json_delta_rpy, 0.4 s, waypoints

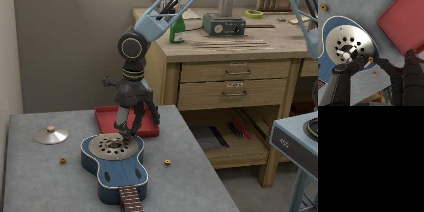R 535 -322 86, 1 0 -100, -84 -55 -1, 11, tips 0 -19 175, 30 105 172, 0 15 178, -30 103 172. Camera 1017 730 780, -42 -78 -46, -89 45 7

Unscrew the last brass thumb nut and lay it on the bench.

{"arm": {"rotation": {"roll": -0.2, "pitch": 0.0, "yaw": 43.0}, "grip": 0.00, "thumb": {"thumb_x": 0.0, "thumb_y": 3.8, "thumb_z": -1.1}, "index": {"index_x": 0.0, "index_y": 5.6, "index_z": -4.3}, "middle": {"middle_x": 0.0, "middle_y": -6.4, "middle_z": -2.1}, "ring": {"ring_x": 0.0, "ring_y": -2.8, "ring_z": 1.1}}}
